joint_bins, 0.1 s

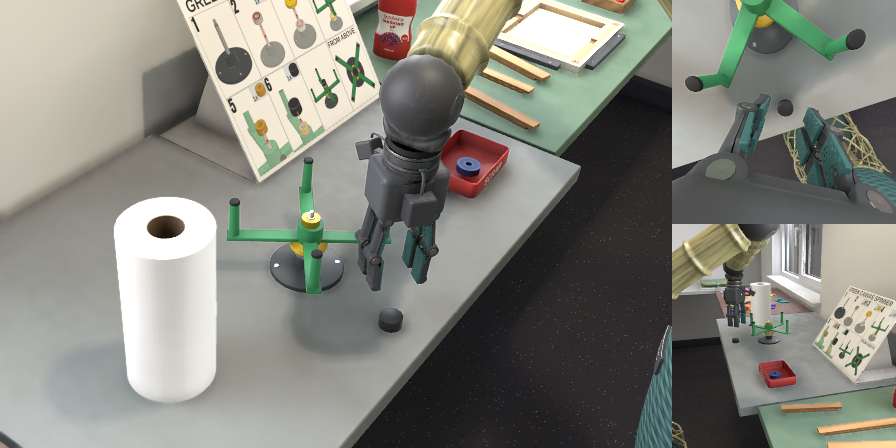R joints 127 27 66 125 -64 -68 -47, 520 20 97, 0 0 -100, -73 -69 0, 46. Torso joints 401. Camera 299 802 779, 28 -74 -62, -90 -42 9

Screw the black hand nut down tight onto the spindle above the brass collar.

125 128 128 130 123 128 118 105 127
